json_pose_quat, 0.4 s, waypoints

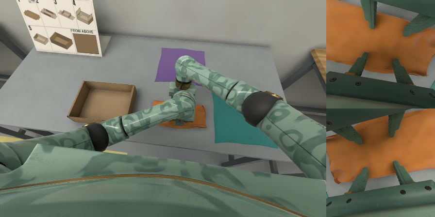R 444 -34 800, -28 -1 -96, -1 100 -1, 60. L 368 -32 800, 17 -1 -99, 0 -100 1, 61. Base. Head 7 63. Camera 114 7 1400, 45 5 -89, 12 -99 0
{"right": {"position": [0.444, -0.034, 0.800], "rotation": [0.142, 0.006, -0.990, 0.004], "gripper": 0.060}, "left": {"position": [0.368, -0.032, 0.800], "rotation": [0.004, 0.996, 0.002, 0.084], "gripper": 0.061}, "base": [0.000, 0.000, 0.000], "head": [0.120, 1.099]}

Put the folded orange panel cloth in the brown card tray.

{"right": {"position": [0.443, -0.034, 0.796], "rotation": [0.141, 0.006, -0.990, 0.004]}, "left": {"position": [0.368, -0.031, 0.797], "rotation": [0.005, 0.996, 0.003, 0.084]}}
